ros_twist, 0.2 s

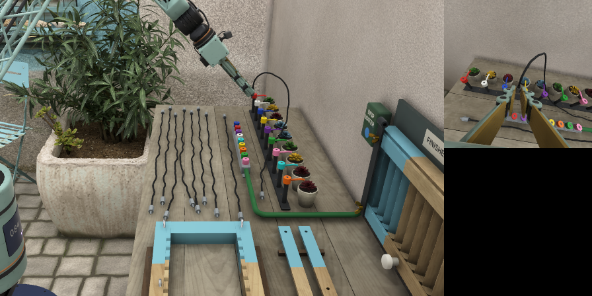R 894 420 197, 67 -1 -74, 3 -100 4, 14. Base. Camera 659 -1165 756, 9 89 -45, 100 -7 5

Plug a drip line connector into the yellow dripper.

twist: {linear: {x: 0.097, y: -0.080, z: -0.138}, angular: {x: 0.14, y: -0.12, z: -0.65}}
gripper: {position: 0.000}
cmd_vel: {linear: {x: 0.000, y: 0.000}, angular: {z: 0.00}}
